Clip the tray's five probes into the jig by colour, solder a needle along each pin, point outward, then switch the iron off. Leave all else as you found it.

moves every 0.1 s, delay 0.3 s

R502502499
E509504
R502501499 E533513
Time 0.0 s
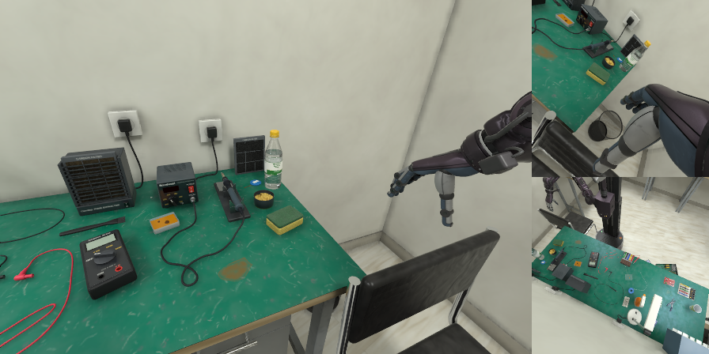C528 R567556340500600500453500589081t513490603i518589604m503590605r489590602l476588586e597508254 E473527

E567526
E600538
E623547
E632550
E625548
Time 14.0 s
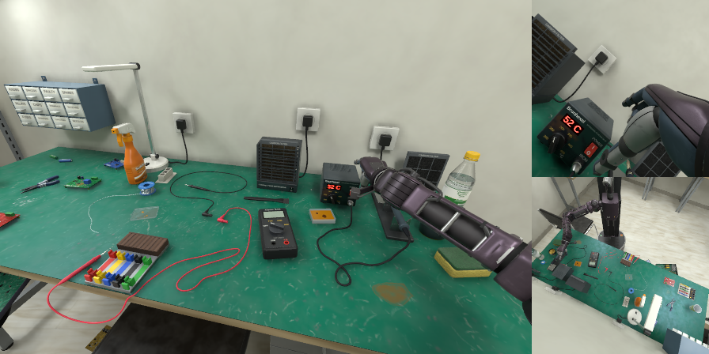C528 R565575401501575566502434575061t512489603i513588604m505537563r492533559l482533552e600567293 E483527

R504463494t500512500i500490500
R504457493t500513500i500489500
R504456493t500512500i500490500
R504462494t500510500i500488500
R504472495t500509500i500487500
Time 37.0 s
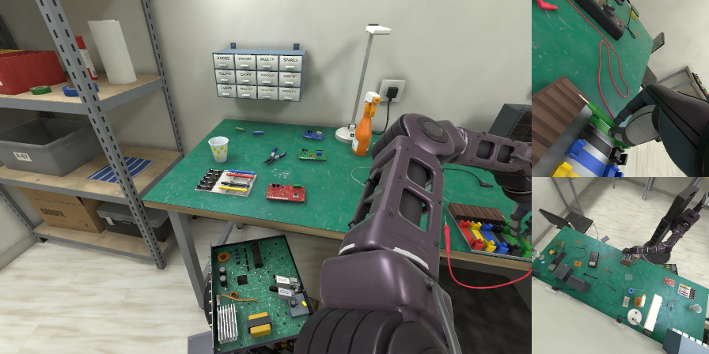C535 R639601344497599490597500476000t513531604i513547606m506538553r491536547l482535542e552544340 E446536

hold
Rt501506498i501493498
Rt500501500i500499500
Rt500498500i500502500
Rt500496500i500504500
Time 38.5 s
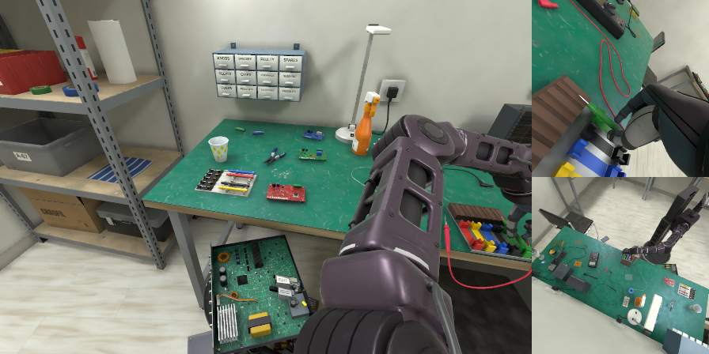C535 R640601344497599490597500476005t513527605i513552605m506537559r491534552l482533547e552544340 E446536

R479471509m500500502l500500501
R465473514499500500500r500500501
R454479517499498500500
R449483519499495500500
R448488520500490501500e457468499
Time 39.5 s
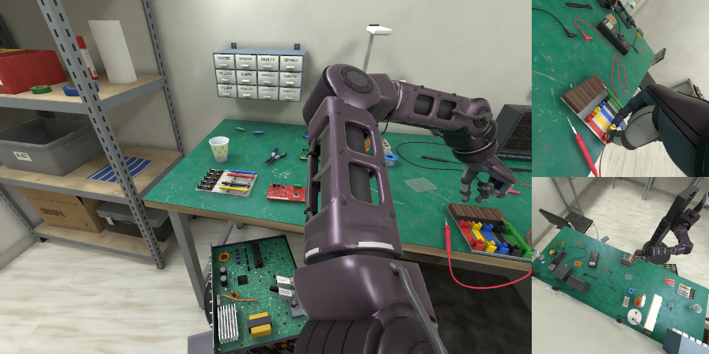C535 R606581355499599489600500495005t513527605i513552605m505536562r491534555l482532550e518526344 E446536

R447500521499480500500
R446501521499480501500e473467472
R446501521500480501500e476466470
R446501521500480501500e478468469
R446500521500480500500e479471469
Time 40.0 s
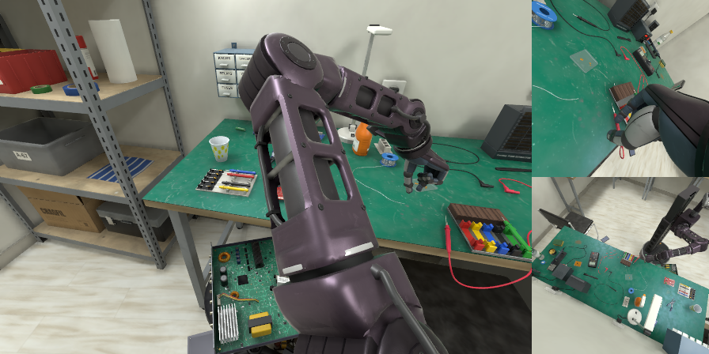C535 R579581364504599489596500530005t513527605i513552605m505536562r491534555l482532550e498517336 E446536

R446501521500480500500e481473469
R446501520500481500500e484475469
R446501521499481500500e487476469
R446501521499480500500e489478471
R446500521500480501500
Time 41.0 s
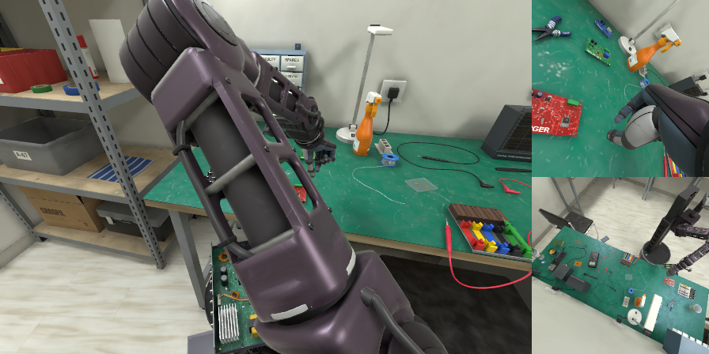C535 R524581382511599493554500584005t513527605i513552605m505536562r491534555l482532550e477508319 E446536

R447509519500484501500
R450514519500488501500
R451520519500491501500
R454525518500494501500
R457528517500496501500
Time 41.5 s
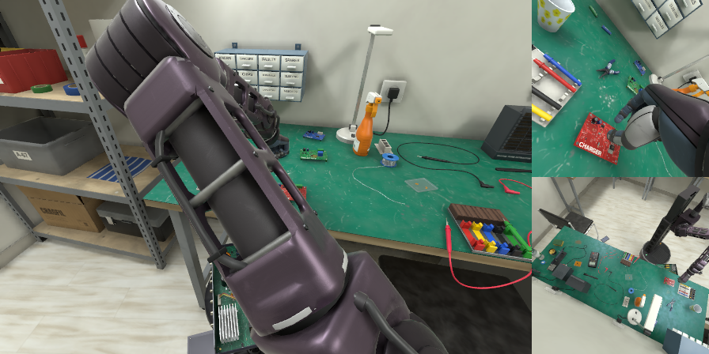C535 R497584391512599497527500596005t513527605i513552605m505536562r491534555l482532550e471512317 E446536

R465527514e485513493
R474521511e491504492
R484513508e496494491
Re498488489
hold
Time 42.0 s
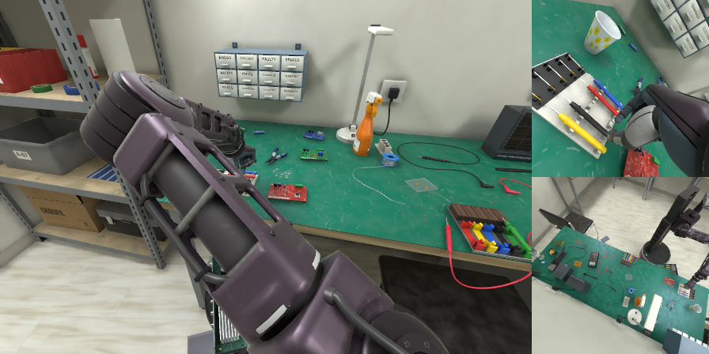C535 R480595397512599497521500598005t513527605i513552605m505536562r491534555l482532550e464525319 E446536

hold
hold
R499509503
R499515504
R499518504
R499515504
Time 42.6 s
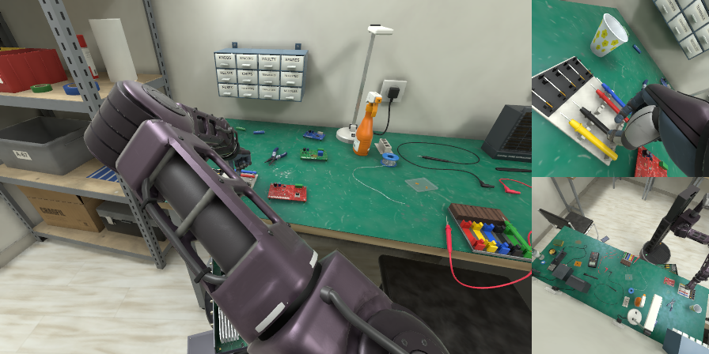C535 R477596398512599497521500598005t513527605i513552605m505536562r491534555l482532550e463527320 E446536

R499510503
hold
hold
hold
Rt500504500i500496500
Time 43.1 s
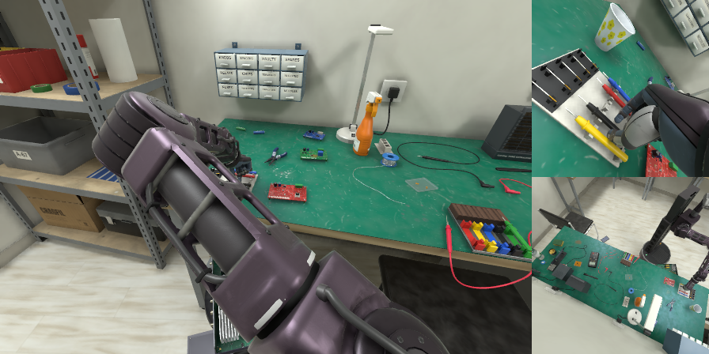C535 R477602398512599498521500598005t513527604i513552605m505536562r491534555l482532550e463531321 E446536

hold
Rt500505500i500496500
Ri500497500
Rt500504499i501496499
Rt501508497i502491497m500500498r500500498l500501499
Rt501511495i502488495m500500497l501500498
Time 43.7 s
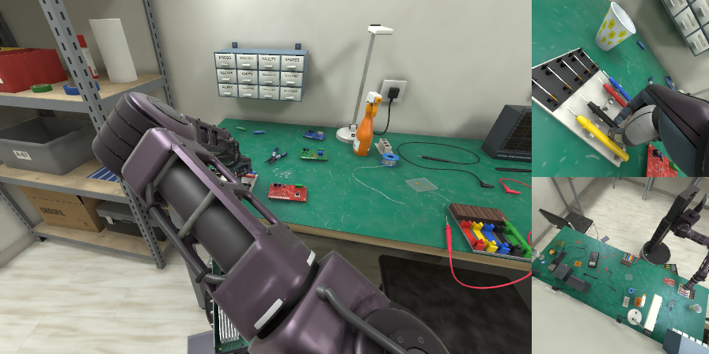C535 R477603398512599497521500598000t513530605i513549606m505536562r491534555l482532550e463531322 E446536

Rr500500498
Rt501512496i502489496m500500497r500500498l501501498
Rr500500498l501500498
R499497503m500500497r500500498
R498488502i501489496r500500498l500500498
R502478501
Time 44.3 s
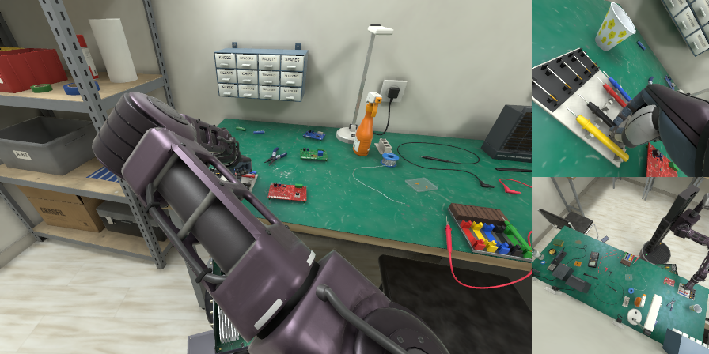C535 R477603398512599497521500598000t513531604i514547605m505537559r491534553l483533548e463531321 E446536

R509470499m500500498r500500498l500500498
R522469495
R535470491m500500498r500501498l500501498
R545475487499503500500
R549480486499507500500t502511496m500501498r500501498e525454481
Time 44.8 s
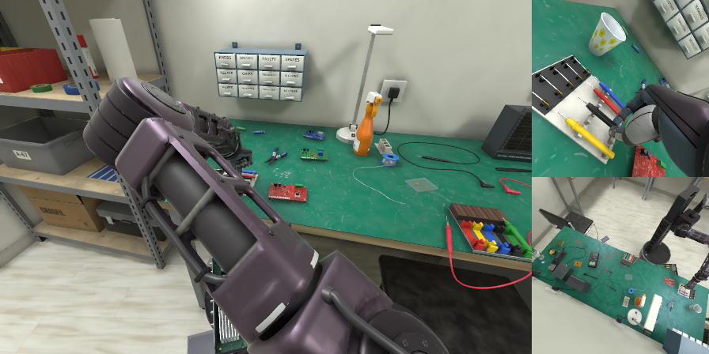C535 R480592397512599498521500598000t513532604i514548605m505537556r492534550l482533545e465522319 E446536

R550487485499511499500
R552494485499515499500
R554499485500519500500
R554501485500521500500
R554501485500521499500e511487495
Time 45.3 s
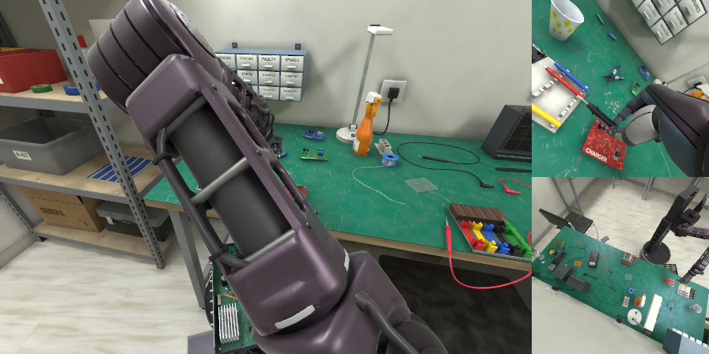C535 R501582390511599496529500596000t513532604i514548605m505538553r492535548l482534543e474509317 E446536

R555502484499521499500
R555502484499521500500
R555502484499521500500
R555501485500521499500
R555501485500521499500e521493507
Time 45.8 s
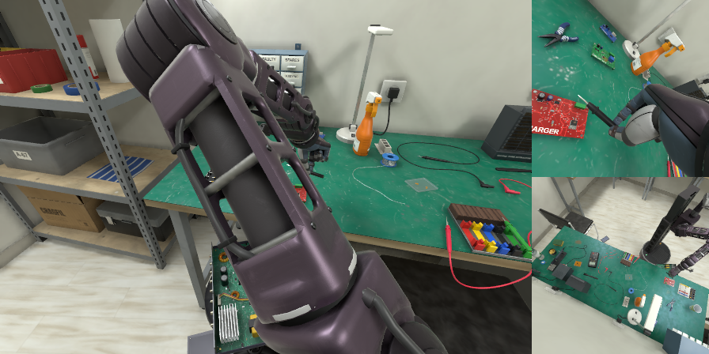C535 R532581379509599492563501578000t513532604i514548605m505538553r492535547l482534543e481508322 E446536

R555501485500522499500e525494509
R555501484500521499500
R555501484499521499500
R555501484499521500500
R555502485500521500500e536501512
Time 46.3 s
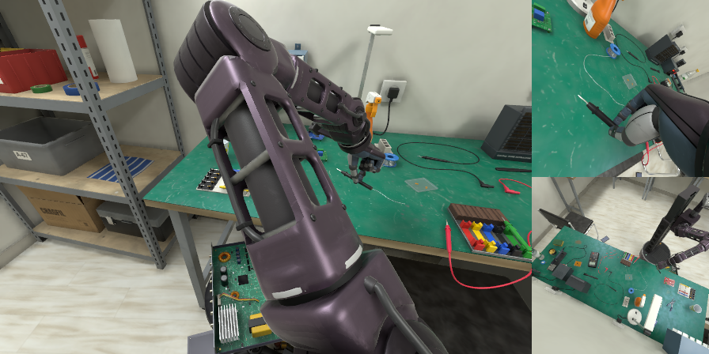C535 R560581370505599489587501549000t513532604i514548605m505538553r492535547l482534543e490513331 E446536

R555502485500521499500e540502511
R555501484500521499500e542504510
R555501484500521499500e546507509
R555504485500520499500e550509507
R553507485500517500500
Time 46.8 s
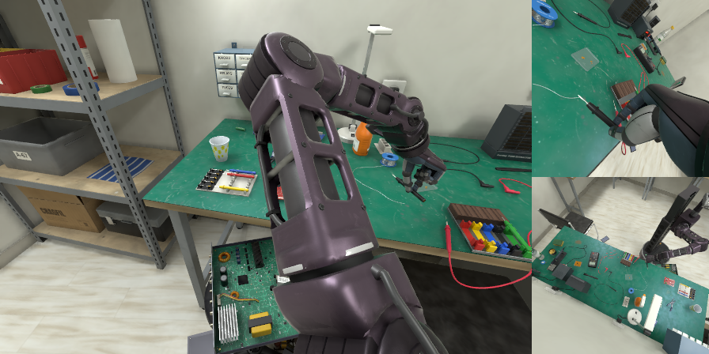C535 R585581361501599488599501517000t513532604i514548605m505538553r492535547l482534543e503519339 E446536

R552512485500514500500
R550518486500511499500
R546524488500507499500
R543528489500504499500e548513490
R536527491
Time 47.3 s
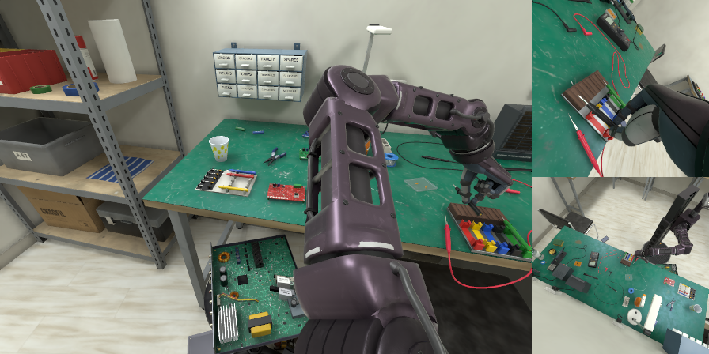C535 R613583352497599488599501484000t513532604i514548605m505538553r492535547l482534543e526529345 E446536

R526522494
R514514498
R505507501
hold
hold
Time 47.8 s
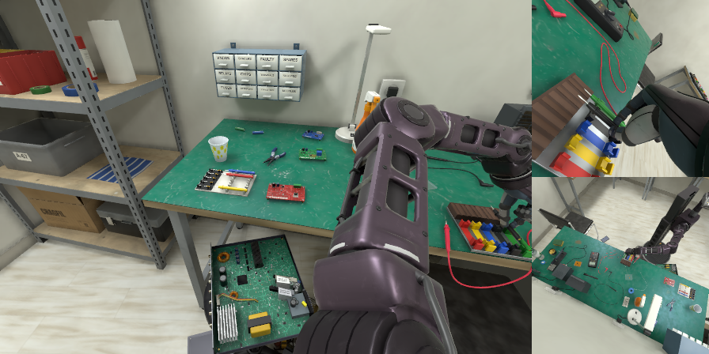C535 R633596345496599488597501477000t513532604i514548605m505538553r492535547l482534543e546540342 E446536

hold
R499508503500501500500
R499514502500502500500
R499515502
R499512503
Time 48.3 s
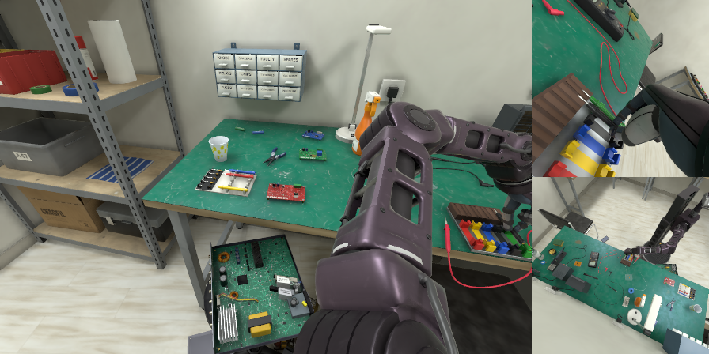C535 R634596345497599489597500477000t513532604i514548605m505538553r492535547l482534543e547541342 E446536

hold
hold
hold
Rt501505498i501494498
Rt501500500i500499500
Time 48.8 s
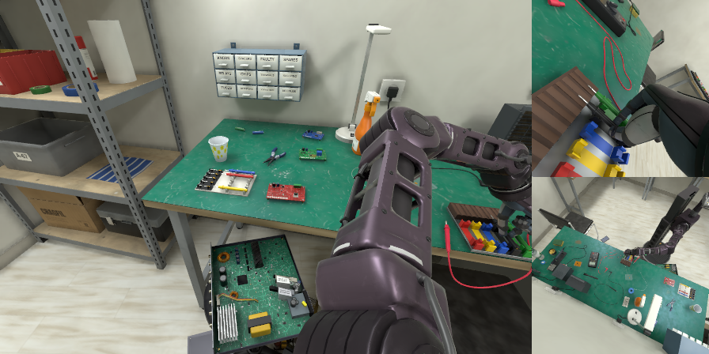C535 R634601345497599489597500476000t513532604i514548605m505538553r492535547l482534543e547542342 E446536

Rt500498500i500502500
Rt500497500i500504500
hold
Ri500502500
Rt500498500i499501500m500498503r500499503l500499503
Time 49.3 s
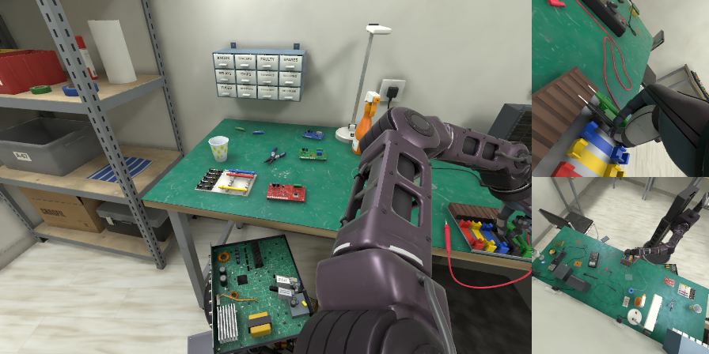C535 R634601345497599489597500476001t513530604i514549606m505538553r492535547l482534543e547542342 E446536

Rm500498504
R500498502m500499506r500499506l500499505
R500489502
R496480504l501499502
R491473507m500500502r500500502l501500501
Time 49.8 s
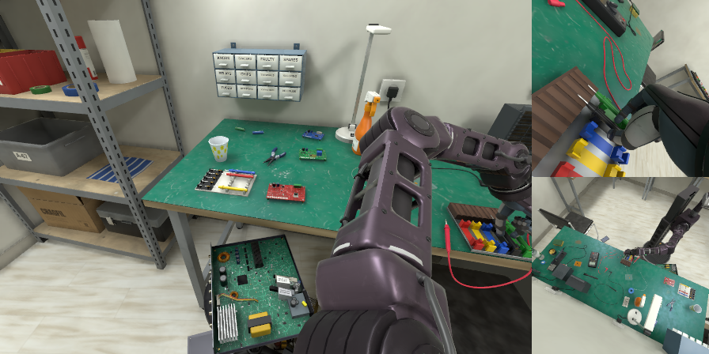C535 R634600345497599489597500476004t513527604i513552605m505536557r492534551l482533546e547542342 E446536

R481471511m500500502l500500501
R467473517l500500501e474475502
R456479522500498500500m500500502r500500501l500500501e465473503
R453483524500495500500e462474501
R451488525500491500500m500501501e459474498
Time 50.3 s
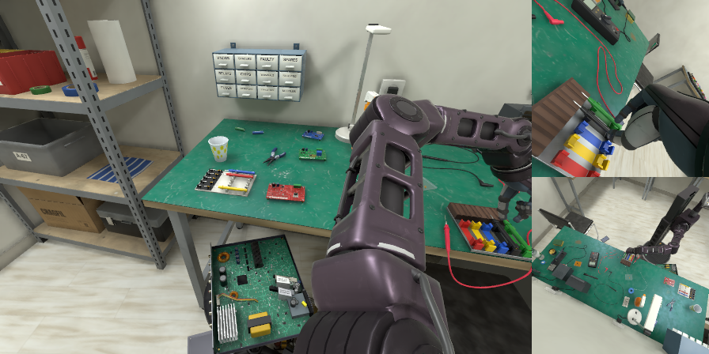C535 R629588347497599489597500476004t513527604i513552605m505536561r492534555l482532549e542538343 E446536

R451495525499487500500e460474495
R450499525499483501500
R450500526499481501500
R449501526500480500500
R449501526500480500500e467470481
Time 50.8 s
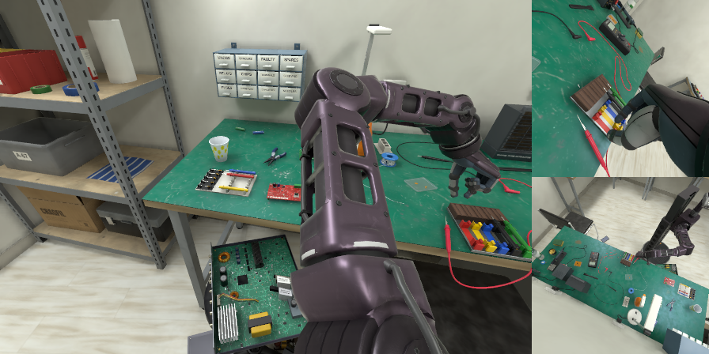C535 R602581359500599488600500493005t513527604i513552605m505537562r492534555l482532550e516528345 E446536

R449501526500480500500e470469478
R449501526500480501500e474471477
R449501526500480501500e475473476
R449501526500480500500e477473475
R449501526500480500500e480474475
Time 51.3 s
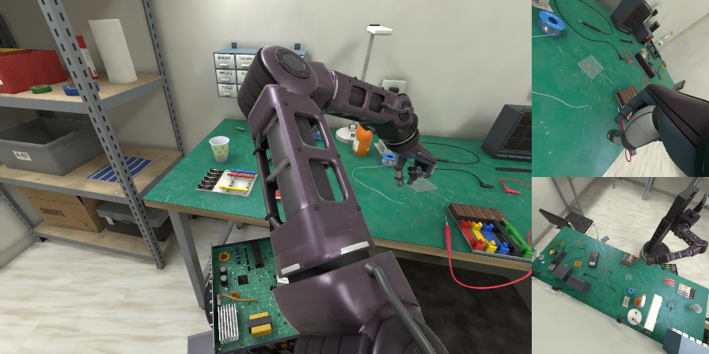C535 R579581370504599489597499525005t513527604i513552605m505537562r492534555l482532550e500522340 E446536

R449501526500480500500e483475476
R449501526500480501500
R449501526500480501500
R449501526500480500500
R449501526500480500500e491480478
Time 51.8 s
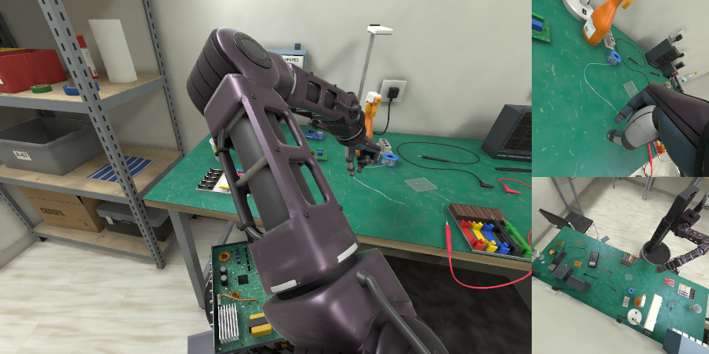C535 R551581383508599491580500560005t513527604i513552605m505537562r492534555l482532550e486516331 E446536

R449501526500480500500e494480480
R449500526500480501500e496481482
R449501526500480501500e495484484
R449503526500480500500e496486486
R449505526500482500500e495490488
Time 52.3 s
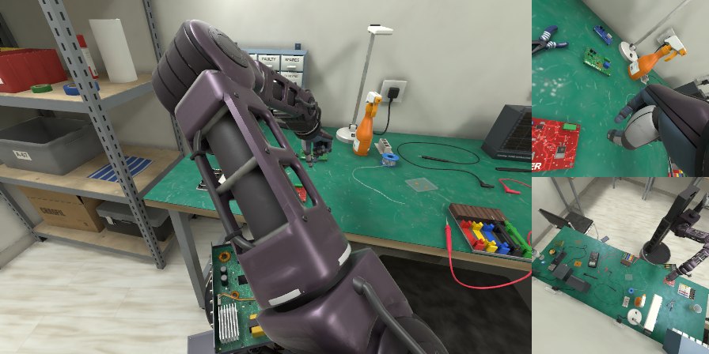C535 R525581394511599494554500584005t513527604i513552605m505537562r492534555l482532550e480515327 E446536

R450509525500484501500
R452515525500487501500
R454520524500491501500
R456525523500494501500
R459528522e486517498
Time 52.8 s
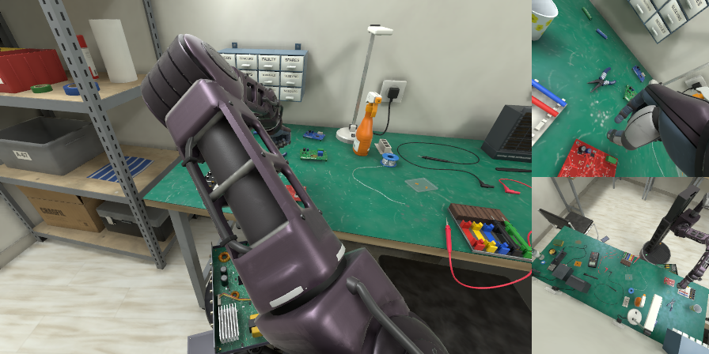C535 R500584406512599497527500596005t513527604i513552605m505537562r492534555l482532550e476520328 E446536

R467527519e488514497
R476521516e491507495
R485513511
R493507507
R497503505
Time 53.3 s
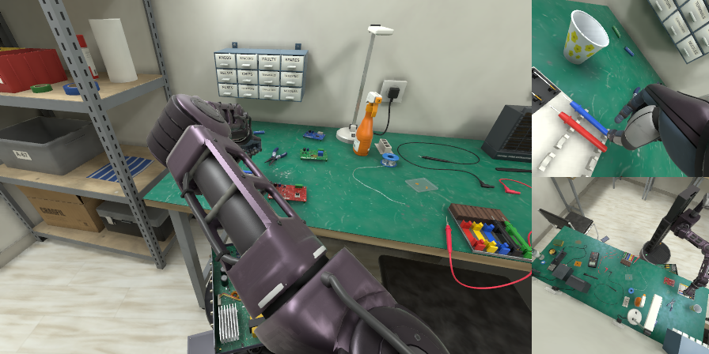C535 R482596414512599497521500598005t513527604i513552605m505537562r492534555l482532550e472537332 E446536

hold
hold
R498508505500499500500
R498515505
R499518505
R498515505
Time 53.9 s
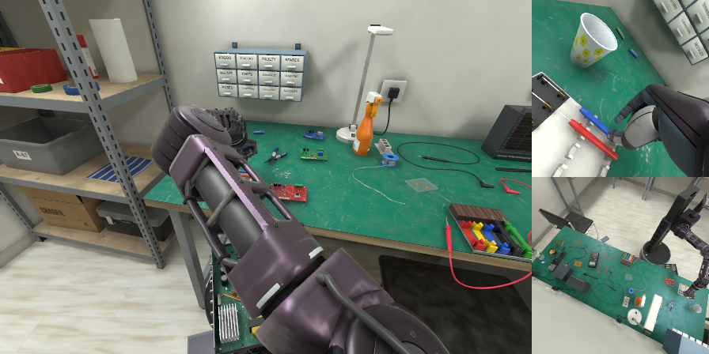C535 R481597415511599498521500598005t513527604i513552605m505537562r492534555l482532550e472539333 E446536

R498510504
hold
hold
Rt499499501
Rt499498501
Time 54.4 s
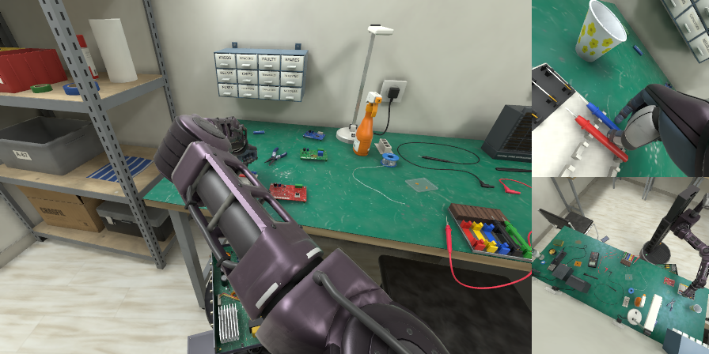C535 R481603415512599498521500598004t513528604i513552605m505537562r492534555l482532550e471542333 E446536

Rt499504500i500495500
Rt500505500
Rt500505500i501494500
Rt500501500i500498500
Rt500505498i501494498r500500499
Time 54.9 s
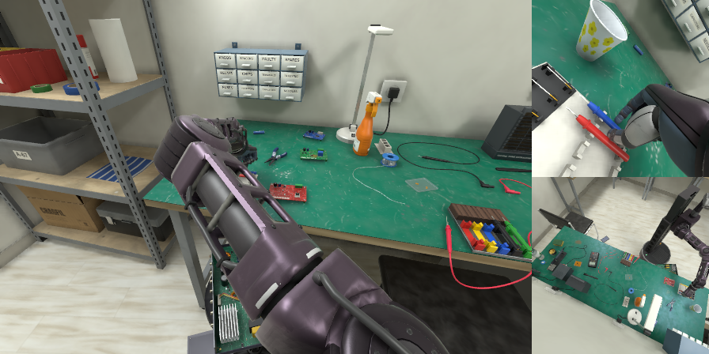C535 R481603415512599498521500598002t512529605i513550606m505537562r492534555l482532550e471542333 E446536

Rt501510496i502489496m500500497r500500498l500501498
Rt501512495i502487495r500500497l501500498
Ri502488495l501500498
Rt501512496i502487495m500500497r500500498l501500498
Rr500500498
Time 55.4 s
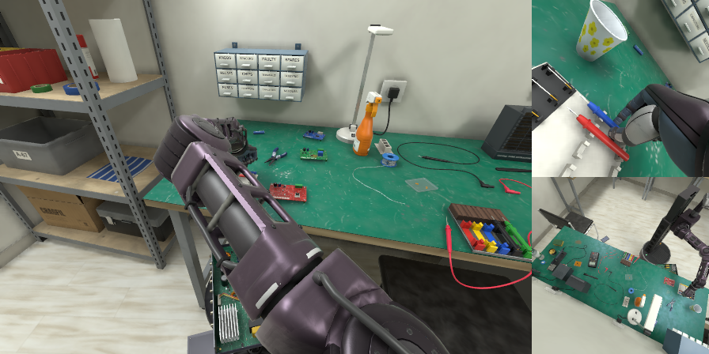C535 R481603415512599498521500598000t513531604i513548606m505537561r492534554l482533549e471542333 E446536

R498497505m500500497r500500498l500500498
R498488504
R501478502m500500498r500500498l500500498
R508471499
R519468494i502488496m500500498r500500498e502448480
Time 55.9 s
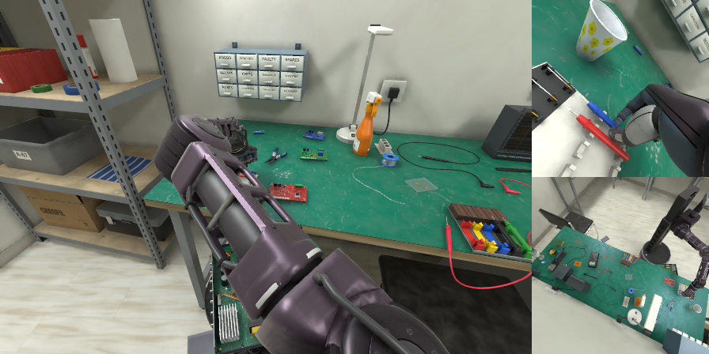C535 R481602415512599498521500598000t512531604i513547605m505537557r492534551l483533546e471542333 E446536

R532469488e509440478
R542474483499503500500e512442477
R546480481499506499500t502512496i502488495m500501498r500501499l500501499e512449477
R548487481499511499500e510459478
R549494480499515499500e507468481
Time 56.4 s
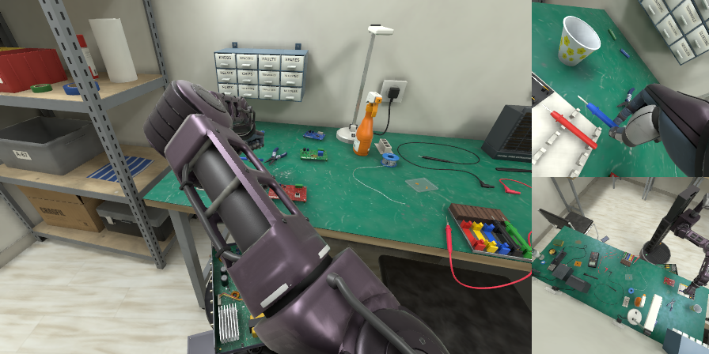C535 R488588411511599498521500598000t512531604i513547606m506537554r492533549l482533544e474527330 E446536

R551499480499519500500
R551501479500521500500r499501499l500501500
R552501479500522500500
R551501479500521499500e506485492
R552502480499521499500e510486495
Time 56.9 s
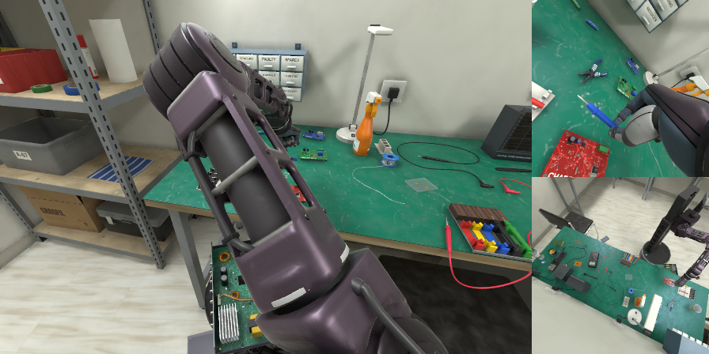C535 R516581398510599494544501590000t512531604i513547605m506538553r492534548l482534543e479515326 E446536

R553502479499521499500e512488498
R553502479499522500500e513490500
R552501479500522500500e515491502
R552501479500521499500e518492504
R552501479499521499500e521494506
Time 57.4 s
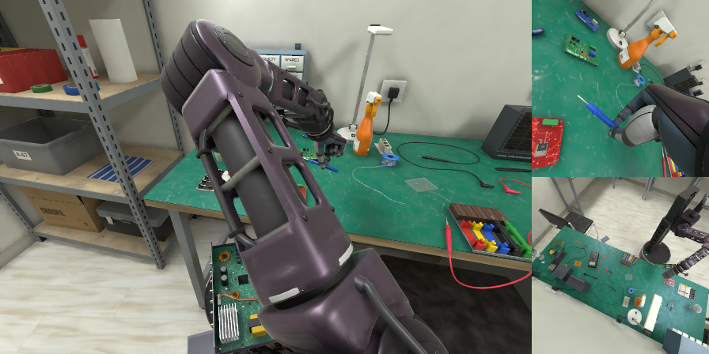C535 R543581386508599491574500568000t512531604i513547605m506538553r491535547l482535543e484516330 E446536

R552502479499521499500e524495507
R552502479500521500500e528496508
R552501479500521500500e531498509
R552501479500521499500e534499509
R552502479499521499500e538501508
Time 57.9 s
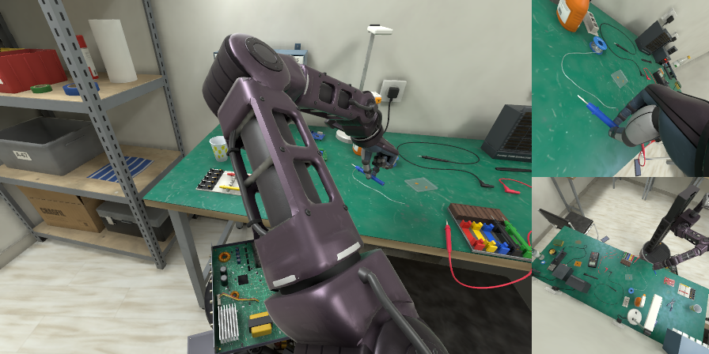C535 R570581373504599488593501536000t512531604i513547605m506538553r491535547l482535543e495520337 E446536

R553502479499521499500e542503507
R552504479500520500500e545504506
R550507480500518500500e546504503
R549513480500514499500
R547519481500511499500
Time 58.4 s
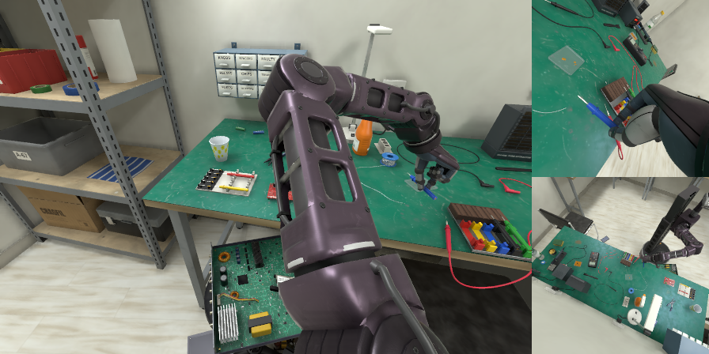C535 R593581362500599488600501502000t512531604i513547605m506538553r491535547l482535543e509525343 E446536

R544523483500507499500
R540527484500504500500
R533527487e539506491
R524522492e530502491
R514514497
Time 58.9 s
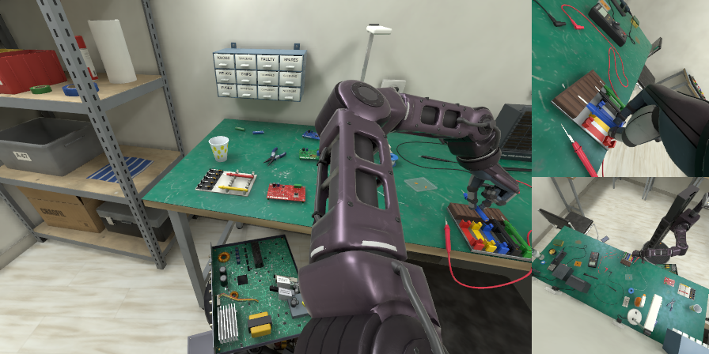C535 R618588351497599488598501479000t512531604i513547605m506538553r491535547l482535543e530534345 E446536

R505507500
hold
hold
hold
R501507503500502499500
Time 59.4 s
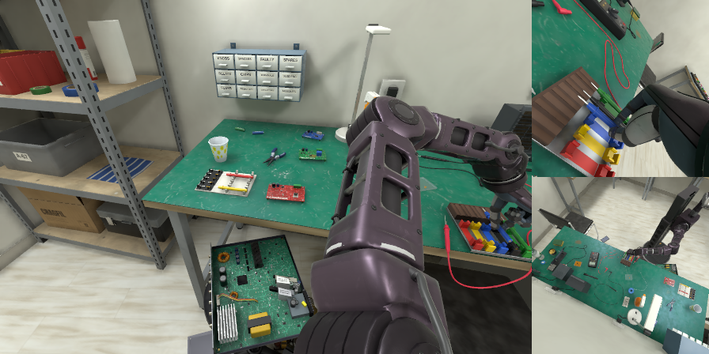C535 R628596346496599488597501477000t512531604i513547605m506538553r491535547l482535543e541539344 E446536

R501513503501504499500
R500514503
R499512504
hold
hold
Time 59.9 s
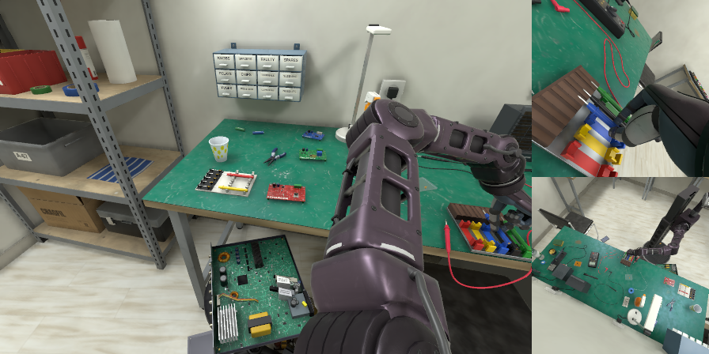C535 R629599346497599489597500474000t512531604i513547605m506538553r491535547l482535543e542541344 E446536

R500502503
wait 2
Rt501507498i501494498
Rt501500500i500499500
Rt500498500i500502500
Rt500496500i500504500
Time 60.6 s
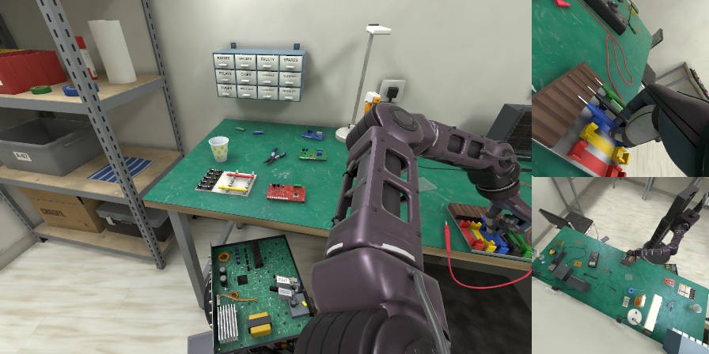C535 R629601346497599490597500474000t512531604i513547605m506538553r491535547l482535543e542541344 E446536

hold
Rm500500501
Rm500501503r500500501l500499503
Rm500499505r500499505
R500497503
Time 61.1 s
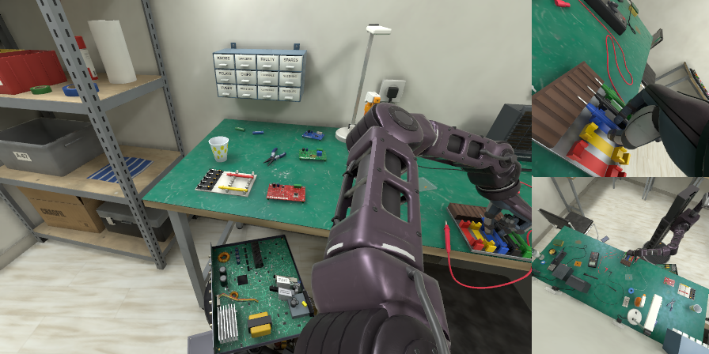C535 R629601346497599490597500474005t512527605i513551606m506538553r491535547l482535543e542541344 E446536

R500489502
R496480503m500500502l500500501
R491473505m500499503r500500502
R479471509l500500501
R465473514m500499503l501500501e471474500
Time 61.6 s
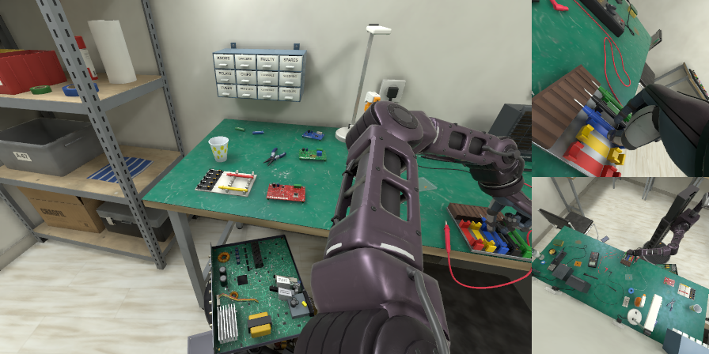C535 R629598346497599490597500474005t512527604i513552606m506537558r491534552l481534546e542540344 E446536

R454477516499498499500r500500502l501500501e461473500
R449483517499494500500l500500501e458472497
R448489518499489500500l500500501e456472493
R448495519500484500500l500500501e457469488
R447499519500481501500e458467483
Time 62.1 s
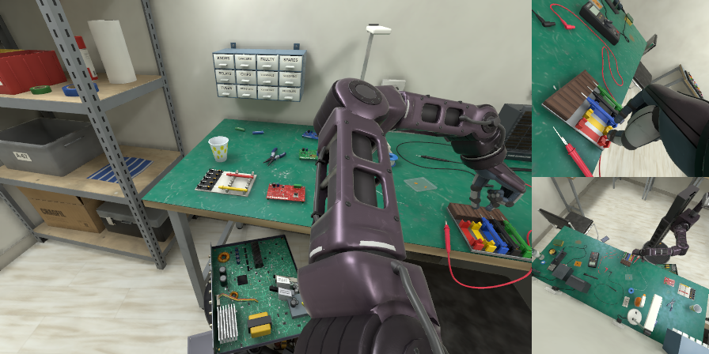C535 R610583351499599489597499478005t512527604i513552606m506536562r491534555l482534548e522531345 E446536

R446501519499479501500e461466479
R445501519499478500500l500500501e463466475
R445501520500478500500e466466472
R446501519500478500500e470467469
R446501519499479500500l501499500e474467467
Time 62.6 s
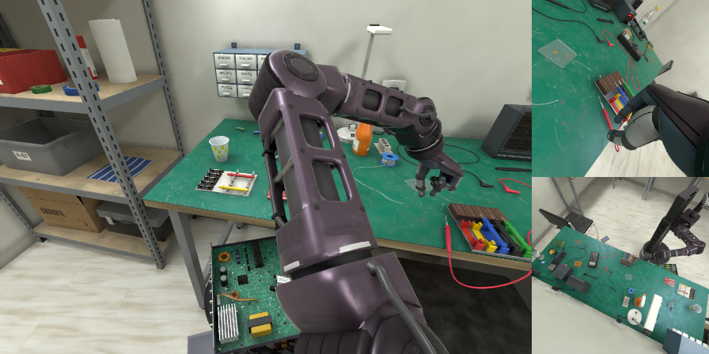C535 R584581360502599489599499511005t512527604i513552606m506536562r491534555l482534549e499521339 E446536

R446501519499478500500e477468466
R445500520500478501500l501499500e480470466
R446500519500479501500e483472466
R445501519500479501500e485473466
R445501519500478500500e488474466
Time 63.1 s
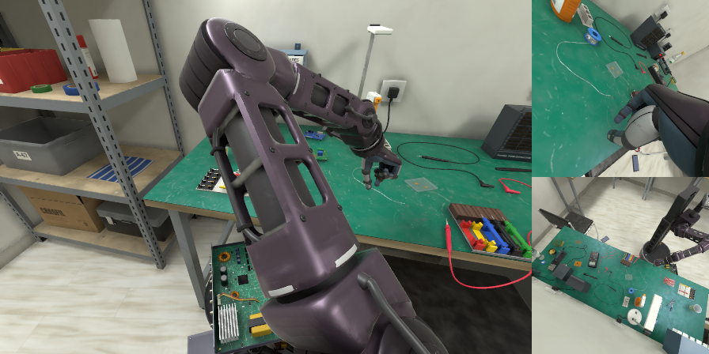C535 R556581368507599490588499548005t512527604i513552606m506536562r491534555l482533550e484513328 E446536

R446501519500478500500e491476467
R445501519499478500500e493478469
R445501519499478501500
R445501519500479501500
R445501519500479501500
